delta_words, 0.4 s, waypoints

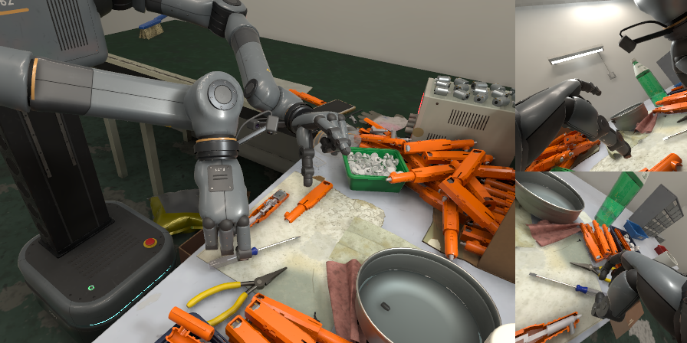R -29 403 377, 0 100 0, 13 0 -99, 13, tips 17 26 108, 26 67 109, 6 43 75, -13 40 67. L 135 339 505, 28 53 -80, -32 84 45, 73, tips 33 14 121, 30 -110 121, 6 -40 65, -13 -38 59. Camera 1192, 1 57 82, 100 -2 0

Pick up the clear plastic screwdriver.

R down 13 away 1 open 1t500500500i500500500m500500499r500500500 L open 1t500500500i500500500m500500500r500500500
